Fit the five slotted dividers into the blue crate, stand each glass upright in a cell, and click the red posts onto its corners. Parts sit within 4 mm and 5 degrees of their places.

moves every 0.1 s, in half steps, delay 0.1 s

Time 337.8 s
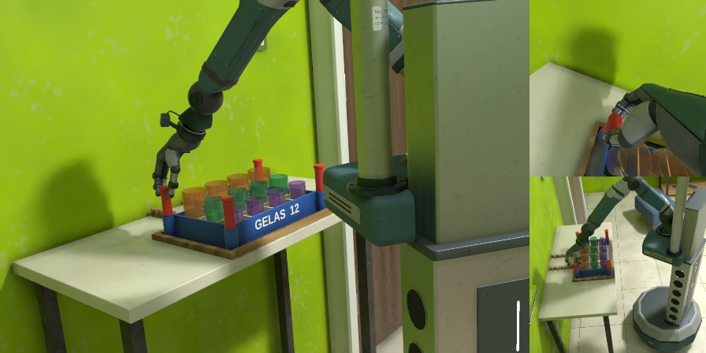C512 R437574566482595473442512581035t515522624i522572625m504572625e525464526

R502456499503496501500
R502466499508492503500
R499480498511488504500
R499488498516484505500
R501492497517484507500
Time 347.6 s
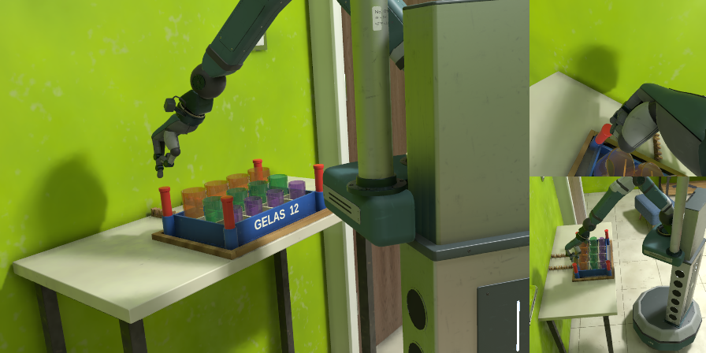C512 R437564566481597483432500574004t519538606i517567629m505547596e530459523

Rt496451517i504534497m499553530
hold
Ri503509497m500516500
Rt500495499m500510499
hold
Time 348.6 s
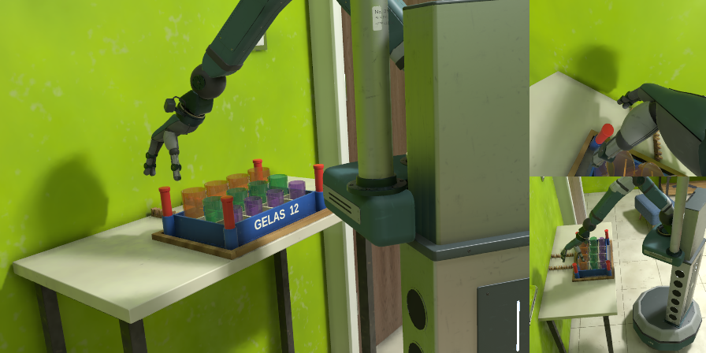C512 R437565565481597483432500574091t515493624i521597625m504600625e529460523

R502538499t500513500i500488500m500488500
R500536500t500513500i500488500m500488500
R500530500t500513500i500487500m500488500
R502526499t500513500i500488500m500488500
R502514499t500512500i500490500m500488500
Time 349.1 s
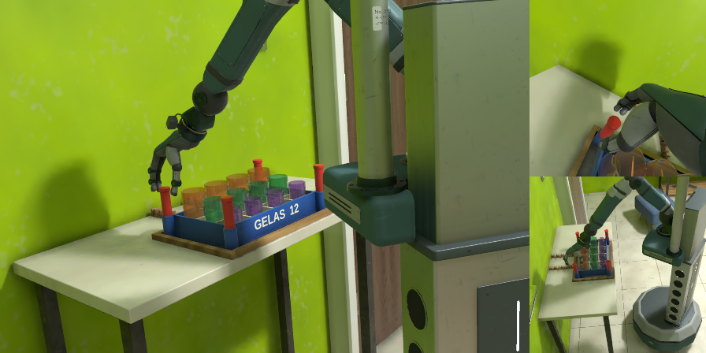C512 R437574565481597482432500574051t515513624i521578625m504581625e525463526

Rt500509500i500495500m500493500
R501500502t500502500i500496500m500495500
Rt500502500i500495500m500495500
Rt500503500
Ri500497500m500496500
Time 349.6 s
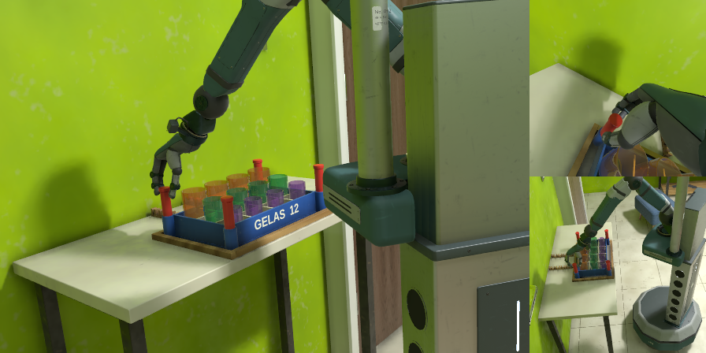C512 R437574565481597483432500574034t515521624i521569625m504571625e525463526

Rt500504500
Ri500498500
Rt500510498i500493498m500497499
Rt500504500i500495500m500495500
Rt500504500
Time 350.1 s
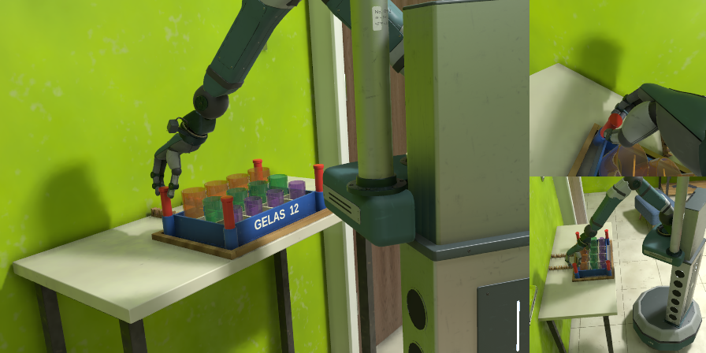C512 R437574565481597483432500574021t516529623i521564625m504567625e525463526

Rt500501501i500503501m500496501
Rt500503500m500496500
Rt500503500m500495500
Rt500504500m500495500
Rt500503499i500497499m500499499
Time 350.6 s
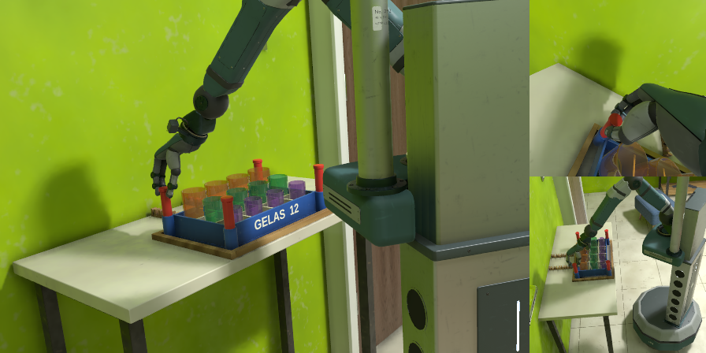C512 R437574565481597483432500574018t516531625i521567626m504561626e525463526

Rt500509497i500493498m500498498
Rt501513496i500490498m500496498
hold
Rt501514496i499492498m500495498
hold
Rt501516495i499491497m500494497
Rm500494498
hold
R500498500
R500496500
hold
R500494500i500491497
Rt502519493i500489496m501493497
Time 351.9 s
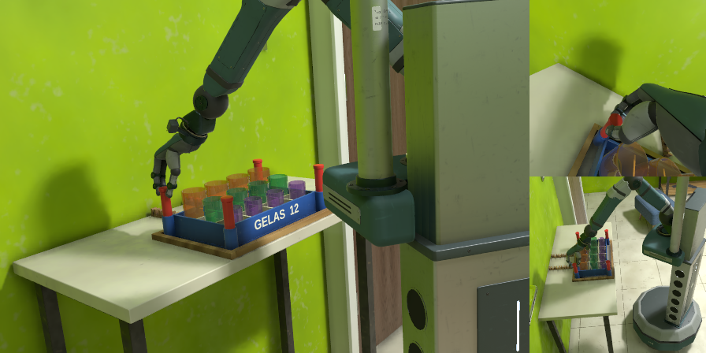C512 R437574565481597482432500574014t515532624i521563625m504560625e525463526

R500494500t502521493i499488496
Rt502522492i499487496m501492497
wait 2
R500496500t501511497i500493498m500496498
R500500500t500501500i500500499m500499500
Rt500498500i500502500m500502500
Rt500497500i500504500m500505500
Rt500493499i500509500m500511499
Rt500492500m500510500
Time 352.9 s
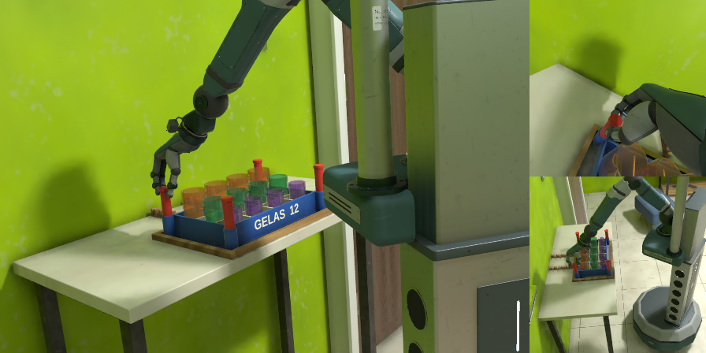C512 R437574566481597483432500574023t515528624i521567625m504565625e525463526

Rt500494500i500504500m500506500
Rt500498500
hold
R502496499
R502466499
R504432500
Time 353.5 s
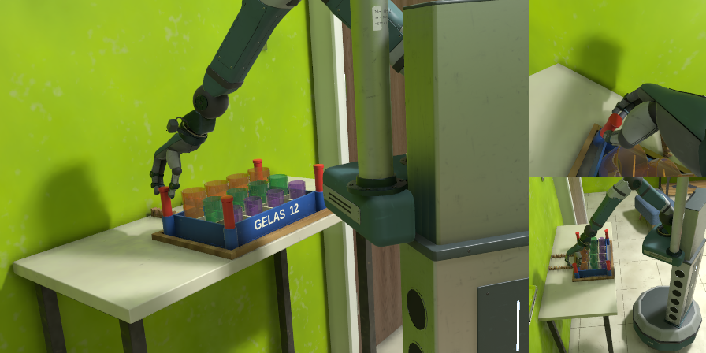C512 R437573565481597482432500574033t515523624i521571625m504571625e527462525

R523416506502502499500
R546420511501502497500t500493500i500507500m500506500
R569438517504502496500t500481500i500518500m500518500
R588458518507500492500
R597472523509500491500i500512500
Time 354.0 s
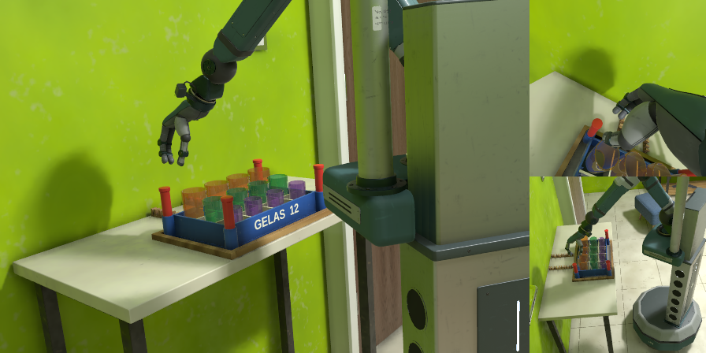C512 R449554568482597485433499575054t515513624i521582625m504581626e543452519

R598476525507502492500
R599478524507504492500
R599478524506504490500
R600478526506504490500
R600478526506506490500
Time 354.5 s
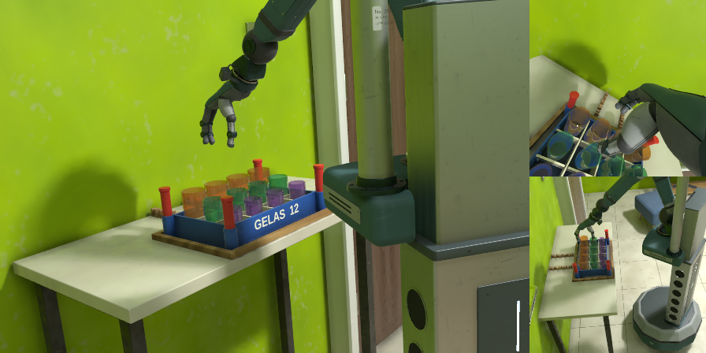C512 R475548574489599492435499576070t515504624i521589625m504589625e559446512

R600478526504508491500
R601478527504508491500
R601478527506510490500
R598480526504510491500
R584482525504508491500
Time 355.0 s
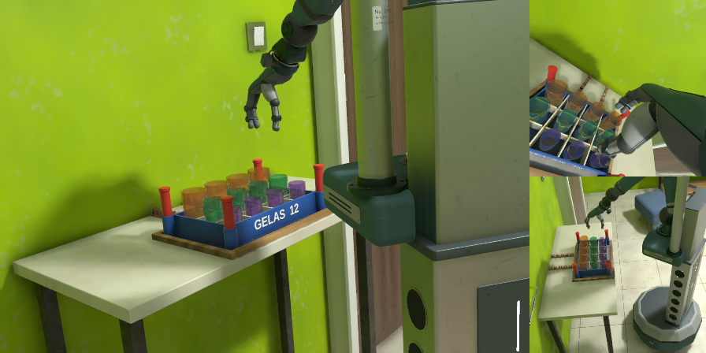C512 R501542581496600498441499581070t515504624i521589625m504589625e572444502

R566486520503506492500
R538492512
R516498505
hold
hold
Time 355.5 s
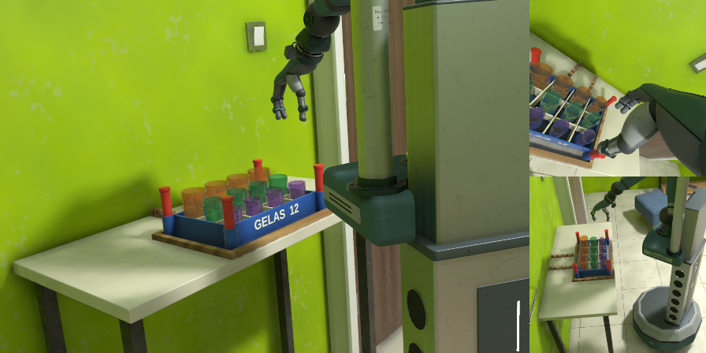C512 R512540584500600500444500583070t515504624i521589625m504589625e574444498

R501500502500500500500
hold
hold
R503486505497508504500t500507500i500488500m500489500
R503476510497514508500
R503482510496520513500t500507500i500495500m500494500
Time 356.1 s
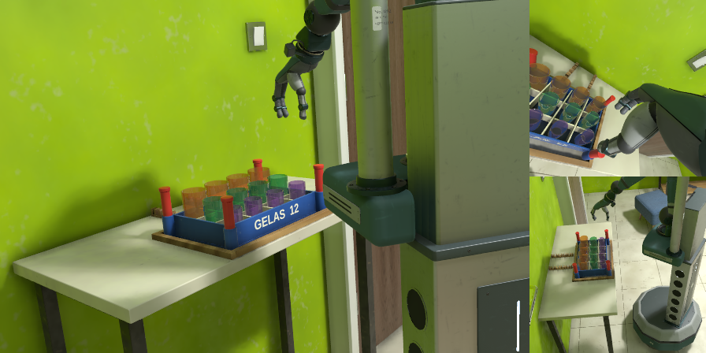C512 R512537585497600499449500586058t515508624i521581625m504581625e575444497

R504492507493526517500t500506500i500497500m500496500
R505498506493528517500
R505498506493528517500t500505500
R504498507494528519500t500505500i500496500m500498500
R504500507494528519500t500502500i500499500m501500500
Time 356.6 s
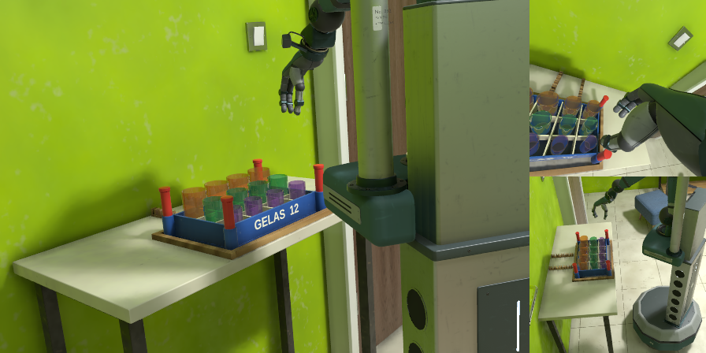C512 R513536587480598495472499596047t515516624i521578625m504577625e575444496

R506504508494528519500t501507499i500495499m500498499
R506508508494526519500t500499500i500501500m500501500
R504514507494526519500
R505520506492526520500
R505536506493522517500
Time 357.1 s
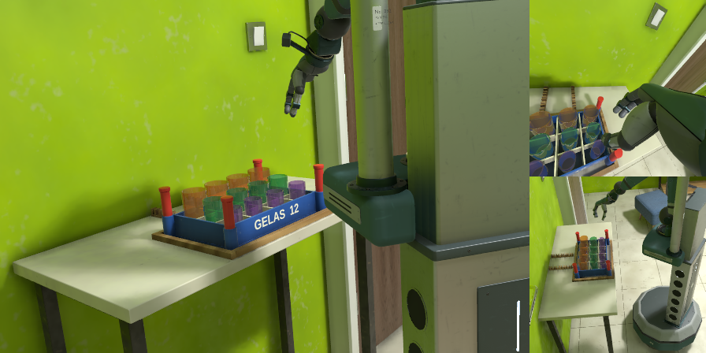C512 R513539589462592496497503600046t515516624i521577625m504578625e575444497

R504556507496518513500
R503578505497510508500
R502596504
R501602502
R501600502
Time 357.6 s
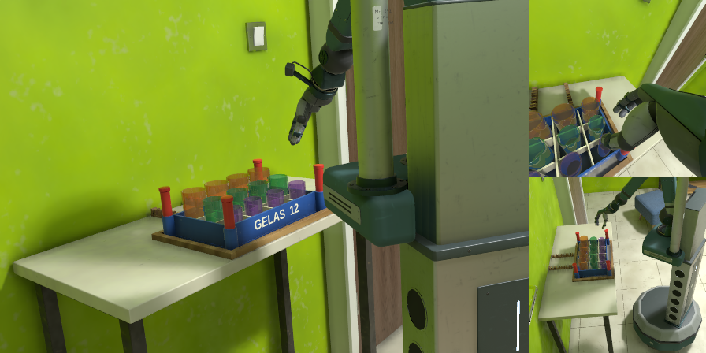C512 R513560590456590497505505600046t515516624i521577625m504578625e566445513

R502584499
R502564499
R503536501
hold
hold
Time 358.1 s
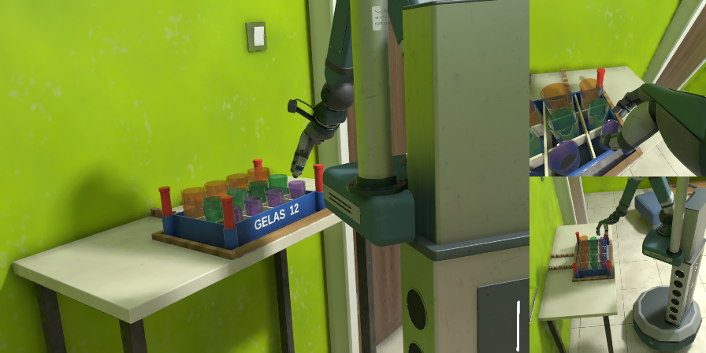C512 R513574590456590497505505600046t515516624i521577625m504578625e558449526

R502498499
hold
hold
R500520500
R500540500
R500542500
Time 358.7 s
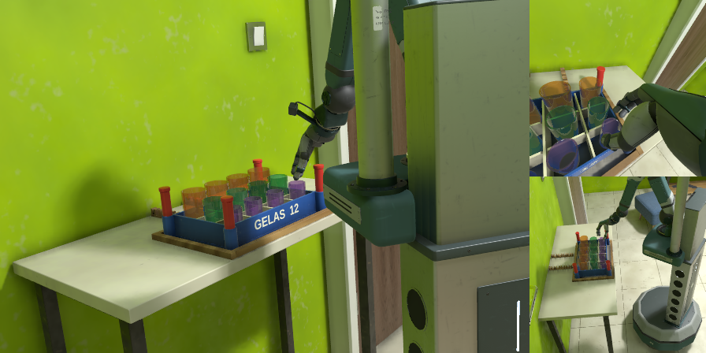C512 R513578590456590497505505600046t515516624i521577625m504578625e556451530

R500530500
R502516499
R500506500
hold
Rt500505500i500495500m500495500
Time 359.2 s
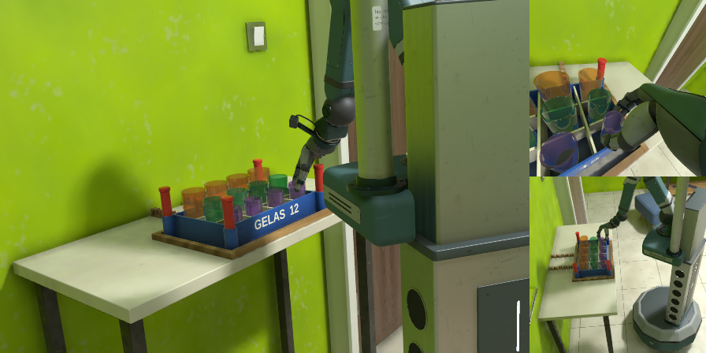C512 R513583590456590497505505600046t515516624i521577625m504578625e554453534

hold
Ri500495500m500495500
Rt500504500i500495500m500495500
Rt500499500i500499500m500495500
Rt500502500i500499500m500499500
Rt500507499i500496499m500499499
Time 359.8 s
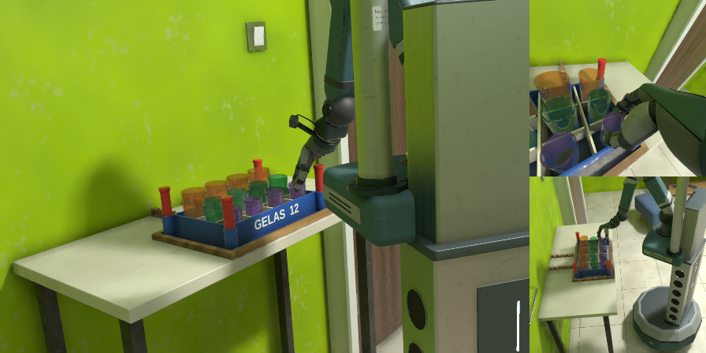C512 R513582590456590497505505600037t515519624i521572625m504572626e554453534

Rt501513498i500493499m500499499
Rt501509499i500495499
Rt501509499i500493499m500496499
hold
Rt500510498
hold
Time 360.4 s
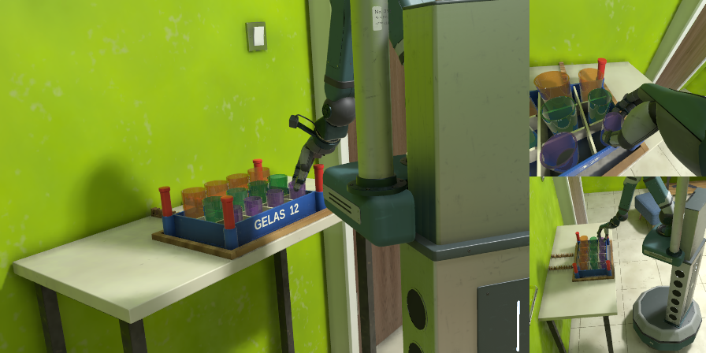C512 R513583590456590497505505600035t515521624i522571626m504572625e554453534

hold
R500498500t501511498
R500496500i499493498
R498496496
R498498492500498500500i499492498
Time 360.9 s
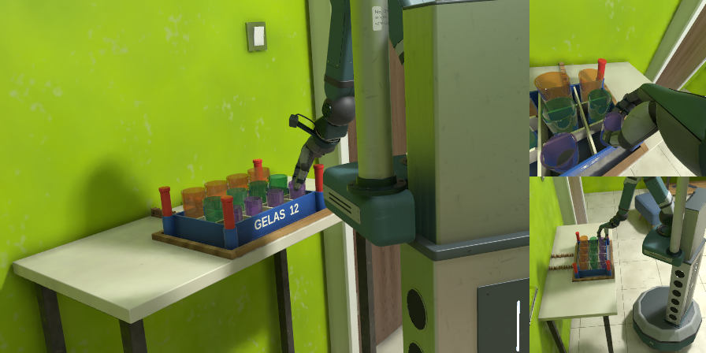C512 R513582589456590497505505600035t515521624i521571625m504572625e554453534

R499502494t501512498
R499504498
R500504500m501496499
Rt501513498
hold
hold
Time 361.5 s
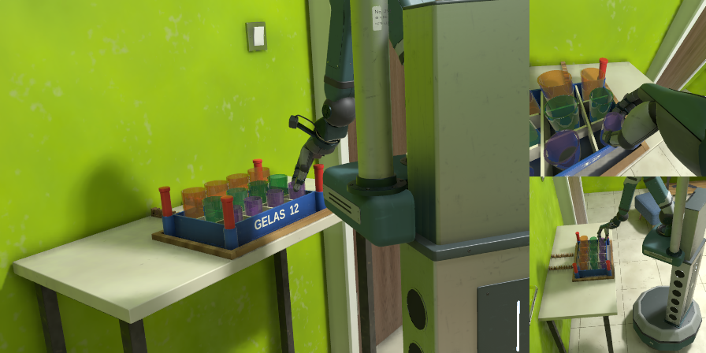C512 R513583589456590497504505600035t515521624i521571625m505572625e554453534

Rt500507499i500496500m500498500
Rt500500499i500499500m499500500
Rt500498500i500502500m500502500
Rt500496500i500504500m500504500
Rt500497500
Rt500497500i500503500m500503500
Rt500499500i500502500m500502500
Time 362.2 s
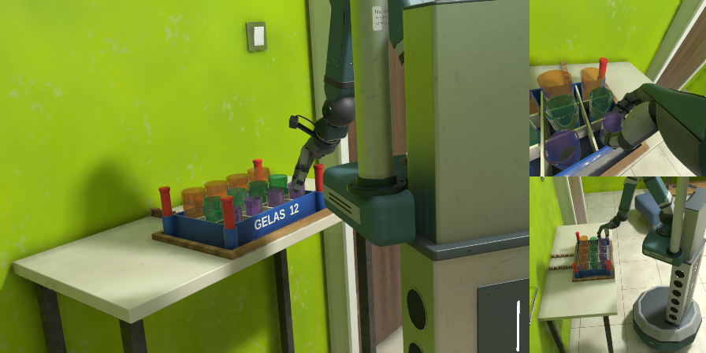C512 R513583589456590497504505600043t515517624i521575626m504576626e554453534

hold
R499482498
R497452499
R488436486498498501500
R470438463493496504500
R453458447489494505500t500499500i500501500
